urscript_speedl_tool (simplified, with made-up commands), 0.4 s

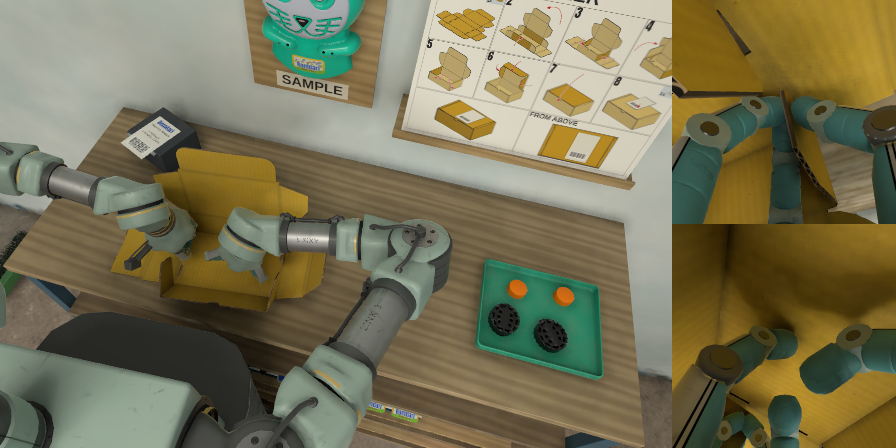R -166 868 476, -20 92 33, -34 25 -91, 10, tips 0 1 144, 16 10 108, -16 10 108. L -285 854 495, 4 96 27, -99 0 13, 0, tips 0 13 144, 6 -2 147, -5 -1 147. Base. Camera 884, 3 84 54, 100 -4 0

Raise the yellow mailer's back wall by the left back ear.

right: speedl(in_tool([0.000, 0.000, 0.000, 0.00, 0.00, 0.00]), a=5)
right: rq_move(211)
right: set_thumb([0.000, 0.003, 0.000])
right: set_index([0.000, 0.000, 0.000])
right: set_middle([0.000, 0.000, 0.000])
left: speedl(in_tool([-0.043, 0.001, -0.098, 0.00, 0.00, 0.00]), a=5)
left: rq_move(222)
left: set_thumb([0.000, 0.039, 0.005])
left: set_index([0.039, -0.025, 0.005])
left: set_middle([-0.044, -0.028, 0.003])
set_base([0.000, 0.000, 0.000])
